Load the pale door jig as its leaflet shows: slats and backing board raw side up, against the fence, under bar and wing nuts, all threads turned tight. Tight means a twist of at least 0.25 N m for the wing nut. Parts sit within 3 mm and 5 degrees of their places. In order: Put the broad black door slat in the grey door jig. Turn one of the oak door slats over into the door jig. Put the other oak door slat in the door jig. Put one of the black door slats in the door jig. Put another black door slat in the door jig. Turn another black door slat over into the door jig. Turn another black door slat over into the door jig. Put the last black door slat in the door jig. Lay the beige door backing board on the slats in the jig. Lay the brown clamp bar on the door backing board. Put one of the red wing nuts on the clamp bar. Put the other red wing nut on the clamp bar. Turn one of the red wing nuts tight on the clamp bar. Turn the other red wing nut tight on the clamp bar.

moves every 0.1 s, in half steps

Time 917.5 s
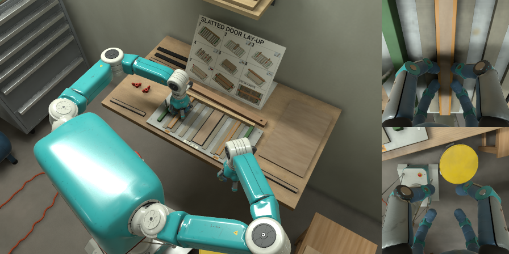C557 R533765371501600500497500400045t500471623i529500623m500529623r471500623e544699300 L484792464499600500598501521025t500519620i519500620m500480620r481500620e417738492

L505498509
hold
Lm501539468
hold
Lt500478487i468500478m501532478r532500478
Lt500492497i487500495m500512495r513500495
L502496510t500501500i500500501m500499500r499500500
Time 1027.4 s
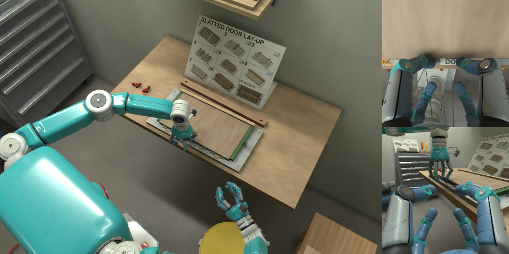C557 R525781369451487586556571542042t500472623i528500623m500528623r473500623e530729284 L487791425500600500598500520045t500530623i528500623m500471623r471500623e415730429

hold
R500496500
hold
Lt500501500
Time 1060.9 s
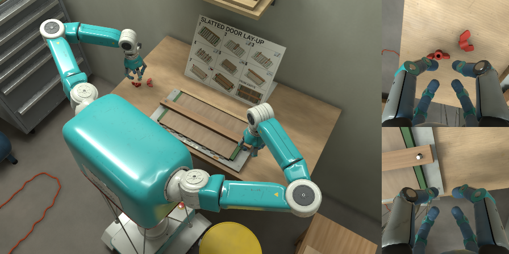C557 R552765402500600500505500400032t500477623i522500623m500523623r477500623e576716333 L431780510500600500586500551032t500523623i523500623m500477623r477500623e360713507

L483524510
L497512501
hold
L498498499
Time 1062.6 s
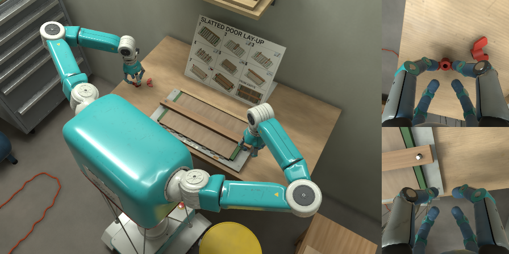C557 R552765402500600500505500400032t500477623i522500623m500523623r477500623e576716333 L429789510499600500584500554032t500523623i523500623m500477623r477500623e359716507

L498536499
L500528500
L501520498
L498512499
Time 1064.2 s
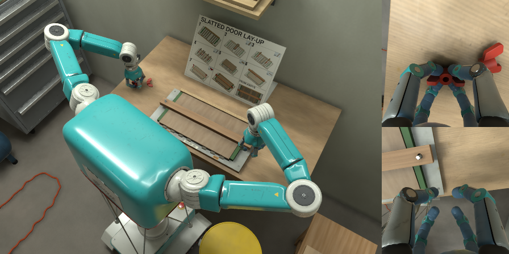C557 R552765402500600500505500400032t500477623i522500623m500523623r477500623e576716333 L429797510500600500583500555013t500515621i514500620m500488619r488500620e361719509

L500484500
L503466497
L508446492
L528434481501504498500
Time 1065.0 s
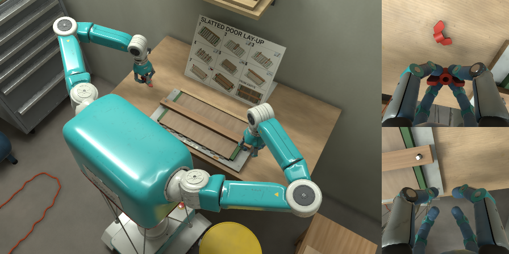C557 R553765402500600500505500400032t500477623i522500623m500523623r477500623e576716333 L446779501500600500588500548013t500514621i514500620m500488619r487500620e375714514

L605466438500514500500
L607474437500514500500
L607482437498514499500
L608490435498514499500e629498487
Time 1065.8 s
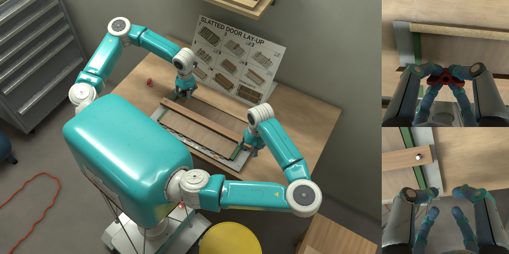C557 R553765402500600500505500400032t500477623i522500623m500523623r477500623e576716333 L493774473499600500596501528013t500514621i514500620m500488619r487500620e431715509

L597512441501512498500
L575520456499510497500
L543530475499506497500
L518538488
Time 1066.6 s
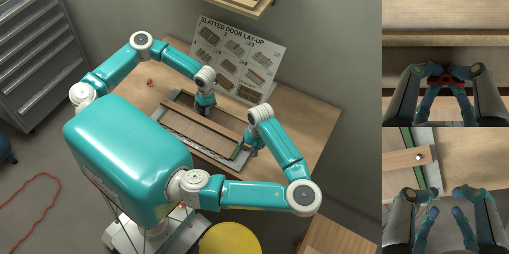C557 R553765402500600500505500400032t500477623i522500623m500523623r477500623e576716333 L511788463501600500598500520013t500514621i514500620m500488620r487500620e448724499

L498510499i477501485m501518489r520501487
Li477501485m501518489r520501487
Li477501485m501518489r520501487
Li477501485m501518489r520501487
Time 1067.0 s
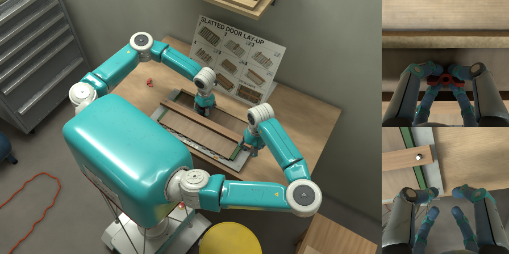C557 R553765402500600500505500400032t500477623i522500623m500523623r477500623e576716333 L511789463501600500598499520013t500514621i514500620m500488620r487500620e448725499

Li477501485m501518489r520501487
Li477501485m501518489r520501487
Lt500492496i488501494m501510496r511501495
Lt500501500i499500500m500501500r501500500
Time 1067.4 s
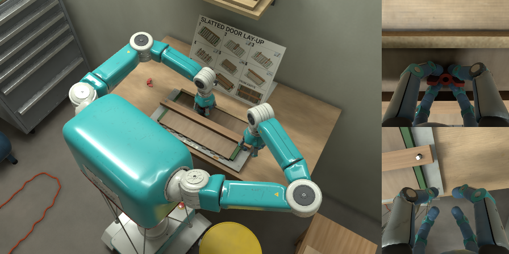C557 R553765402500600500505500400032t500477623i522500623m500523623r477500623e576716333 L511789463501600500598499520013t500514621i514500621m500488620r487500620e448725499

Lt500502500i501500500m500499500r499500500
Lt500503500i502500500m500498500r498500500
Lt500503499i503500499m500497499r497500499
Lt500508501i509500501m500490501r491500501
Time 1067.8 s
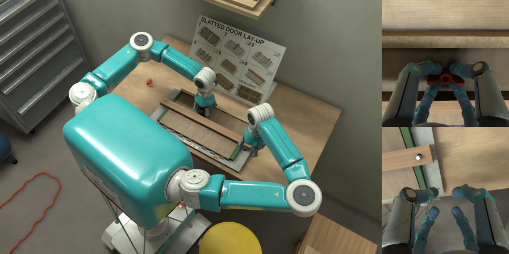C557 R553765402500600500505500400032t500477623i522500623m500523623r477500623e576716333 L511789463501600500598499520019t500518621i516500621m500485620r485500621e448725499

L499490497t500510502i513500502m500487502r488500502
L499478497t500509502r489500502
L497458501m500492501r492500501
L495436502m500496501
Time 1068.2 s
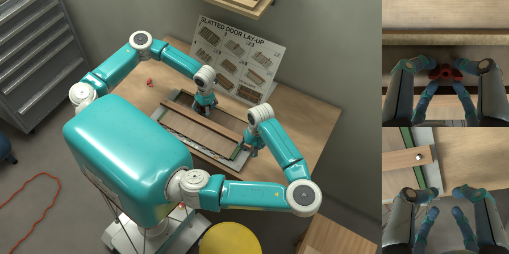C557 R553765402499600500505500400032t500477623i522500623m500523623r477500623e576716333 L511785463501600500598499521041t500528623i528500623m500473622r473500622e448723499

R497498501 L479432515501502498500t500501500m500497501
R497498503 L455448535502502494500t500501500r499500501
R485498520501498498500 L429466559502500490500i501500500
R469498543499496497500 L411484577503500488500
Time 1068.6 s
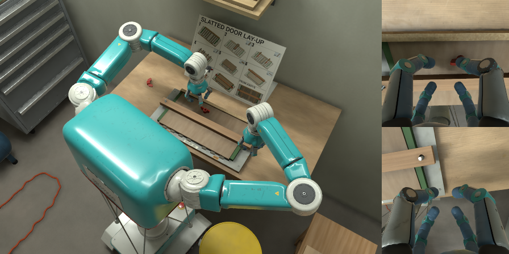C557 R551765404500600501506501400032t500477623i522500623m500523623r477500623e576717336 L502774471505600501598495520045t500529623i529500623m500471623r470500623e436716506

R451498570498496499500e510506595 L400494586503500488500e369492557
R438500591500494500500 L398496587504500486500e358492544
R426500603500492500500 L395496588504500486500
R422500606501492498500 L394496585502500486500
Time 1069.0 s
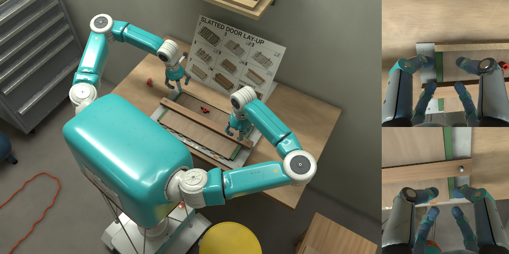C557 R541766420500600500510500400032t500477623i522500623m500523623r477500623e577718361 L483773488514599503597485520046t500530623i530500623m500471623r470500623e405715516

R424500607503492499500 L395500588504500486500
R424500607502492501500 L395500588504500486500
R424500607502494501500 L403506580503500488500
R424502607501494498500 L416514569502500490500
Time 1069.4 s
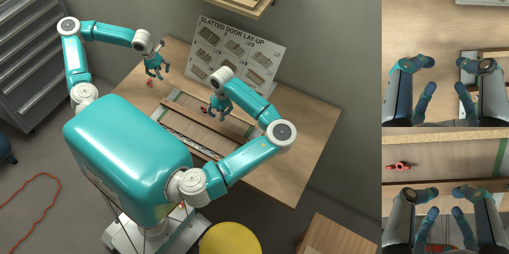C557 R522766446500600500516500401032t500477623i522500623m500523623r477500623e566720389 L458774509526596505594473519046t500530623i530500623m500471623r470500623e373716513

R433508596501492498500 L443520547502500494500
R446518575 L470522524502500496500
R467526547502496501500 L491518507
R486526522 L497506501
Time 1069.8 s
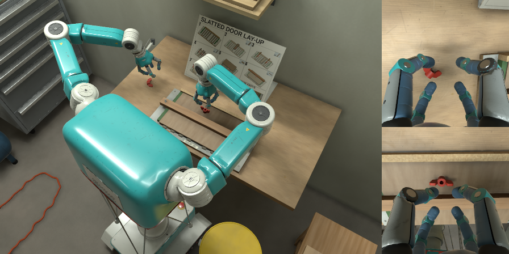C557 R510770463500600499520499402032t500477623i522500623m500523623r477500623e554722405 L451779516530595506593470519046t500530623i530500623m500471623r470500623e363717509

R496518505
R498506499
hold
hold
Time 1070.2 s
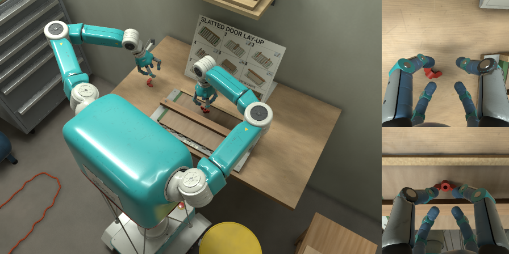C557 R510773464500600500521500402032t500477623i522500623m500523623r477500623e553723406 L450779516529595506594470519046t500530623i530500623m500471623r470500623e363717509

R499506497
R499516497500502500500
R499528497
R498538499503502499500
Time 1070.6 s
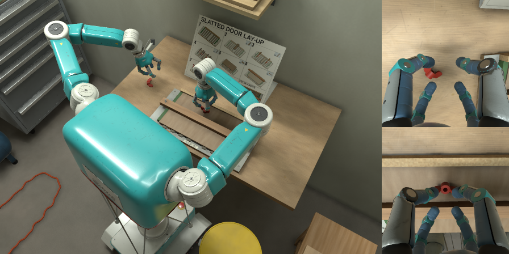C557 R510777464500600500520500402032t500477623i522500623m500523623r477500623e554725406 L451779516529595506594470519046t500530623i530500623m500471623r470500623e363717509

R498540499503502499500
R499536497
R499530497
R499524497
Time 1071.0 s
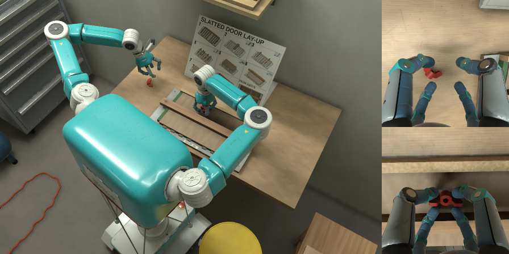C557 R510785464500600501519501402032t500477623i522500623m500523623r477500623e554730406 L451779516529595506594470519046t500530623i530500623m500471623r470500623e363717509

R498514499
R500508500
hold
hold
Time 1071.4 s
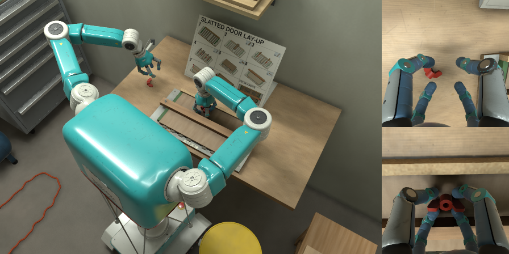C557 R510787464500600501519501402032t500478623i522500623m500523623r477500623e554731406 L450779516529595506594470519046t500530623i530500623m500471623r470500623e363717509

Rr500500501
hold
Rt500504500i496500500m500496500r503500501
Rt500510500i490500500m500489500r510500500
Rt500507497i489500496m500489496r511500496
Rt500514492i478500488m500479488r523500488
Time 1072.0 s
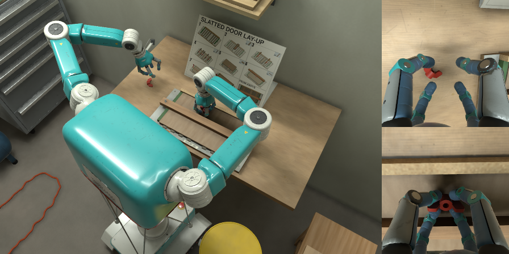C557 R509787464500600501519501402017t500485623i515500623m500516623r484500622e554731406 L450779516529595506594470519046t500530623i530500623m500471623r470500623e363717509

Rt500519488i472500481m500473482r527500482
Rt500518491i475500485m500477486r524500486
R496496498t500516491i476500485
R498488499t500516491
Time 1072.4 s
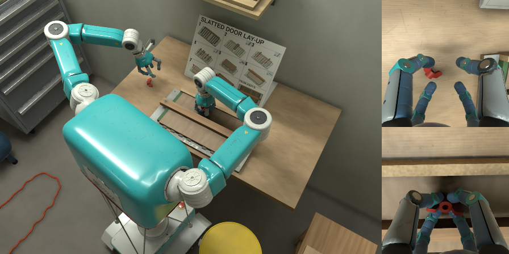C557 R510788464500600501519501402012t500487621i513500621m500513621r487500621e554731406 L451779516529595506594470519046t500530623i530500623m500471623r470500623e363717509

R499476497
R505452493m500477485r523500485
R511432485
R530422465
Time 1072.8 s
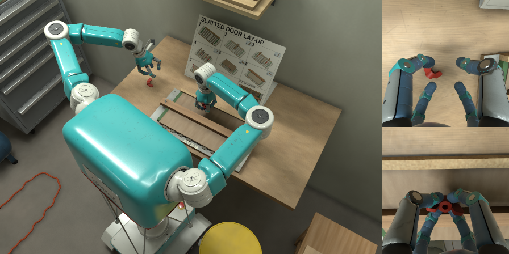C557 R511779462500600501519501402012t500487621i513500621m500513621r487500621e555726404 L451779516529595506594470519046t500530623i530500623m500471623r470500623e363717509

R549424447
R566436430497500501500
R576450417
R581472411
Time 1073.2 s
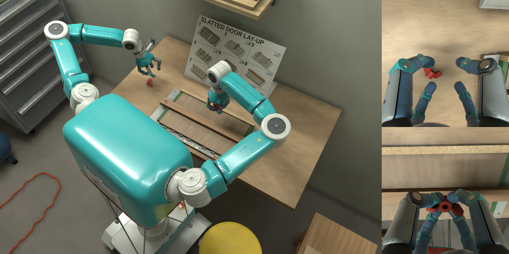C557 R525765448500600500519500402012t500487621i513500621m500513621r487500621e566719389 L451779516529595506594470519046t500530623i530500623m500471623r470500623e363717509

R585488408
R587496407497498501500
R585498408
R570506423e520494398
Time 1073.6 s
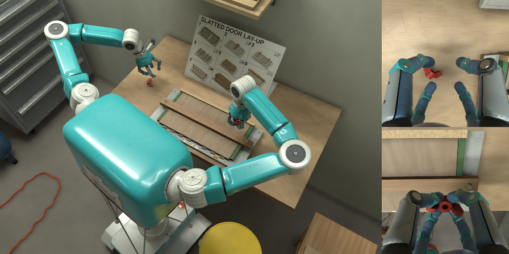C557 R544764428500600500520500402012t500487621i513500621m500513621r487500621e576720364 L451779516529595506594470519046t500530623i530500623m500471623r470500623e363717509

R552512444e510498426 Le503494499
R529512469 L498498499
R512512488
hold
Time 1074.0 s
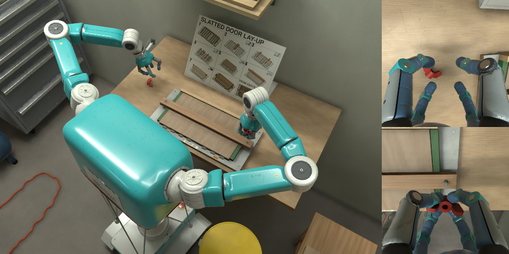C557 R551767420500600500520500402012t500487621i513500621m500513621r487500621e578720353 L451779516529595506594470519046t500530623i530500623m500471623r470500623e363716509

hold
Ri476499484m501478486r523499485
R499498497
hold
L498502499
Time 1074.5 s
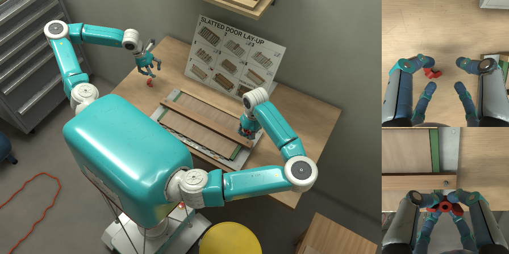C557 R551768420500600499520499402012t500487621i513500621m500513621r487500621e578720353 L451779516529595506594470519046t500530623i530500623m500471623r470500623e363716509

L496506498
L495508496
L494508498
L496508498
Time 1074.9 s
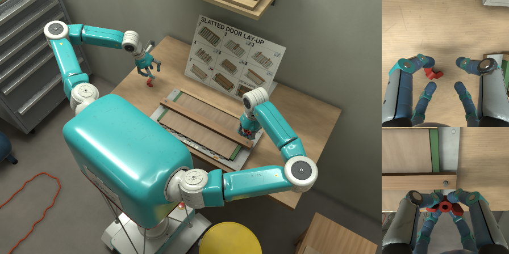C557 R551768420500600499520499402012t500487621i513500621m500513621r487500621e578720353 L450781515529595506594470519046t500530623i530500623m500471623r470500623e363717509

L501494498
L503488499
Rt500517490i476499484m501478486r523499485
Ri476499484m501478486r523499485
Ri476499484m501478486r523499485
Ri476499484m501478486r523499485
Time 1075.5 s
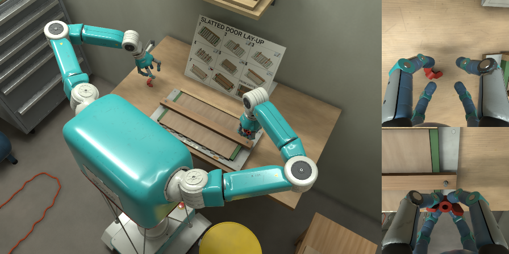C557 R551768420500600499520499402012t500487621i513500621m500513621r487500621e578720353 L450780515529595506594470519046t500530623i530500623m500471623r470500623e363716509

Ri476499484m501478486r523499484 L498498499
Ri476499484m501478486r523499484 L498500499
Ri476499484m501478486r523499484 L498504499
Ri476499484m502478487r523499485 L497506497
Ri476499484m502478487r523499485 L497506497
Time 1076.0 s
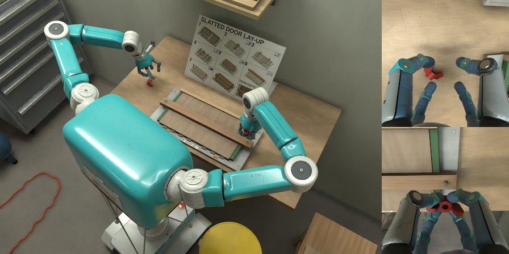C557 R551768420500600499520499402012t500487621i513500621m500513621r487500621e578720353 L450782515529595506594470519046t500530623i530500623m500471623r470500623e363717509

Ri476499484m502478486r523499485 L496508498
Ri476499484m502477486r523499485 L496508498
Ri476499484m502477486r523499485 L497508497
Ri476499484m502478486r523499485 L497508497
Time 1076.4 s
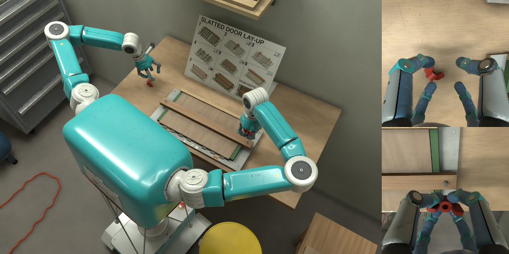C557 R551768420500600499520499402012t500487621i513500621m500513621r487500621e578720353 L449784515529595506594470519046t500530623i530500623m500471623r470500623e363718509

Ri476499484m502478486r523499485 L496508498
Ri476499484m502478486r523499485 L496508498
Ri476499484m502478486r523499485 L496508498
Ri476499484m502478486r523499485 L496508498
